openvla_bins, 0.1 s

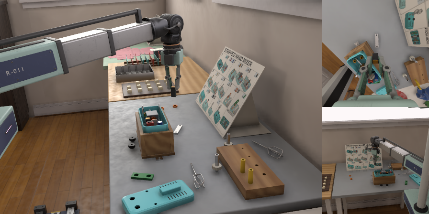R 48 -84 1225, 6 93 37, 95 7 -32, 17. Base. Camera 562, -5 -93 -36

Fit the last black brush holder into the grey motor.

119 136 111 127 113 122 24 128 128 128
